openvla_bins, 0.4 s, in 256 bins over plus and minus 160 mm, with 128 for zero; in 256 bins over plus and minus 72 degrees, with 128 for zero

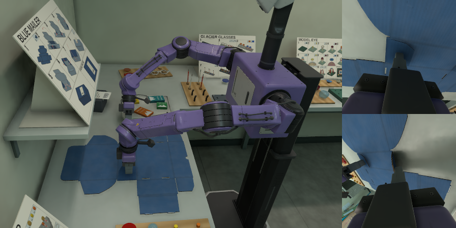R -202 66 1316, -3 100 6, -15 -7 99, 0. L -172 229 1132, -9 81 59, -13 -59 80, 0. Base. Camera 1661, 8 -84 -54

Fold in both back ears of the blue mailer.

133 159 102 146 128 130 0 128 128 128 128 128 128 0 128 128 128
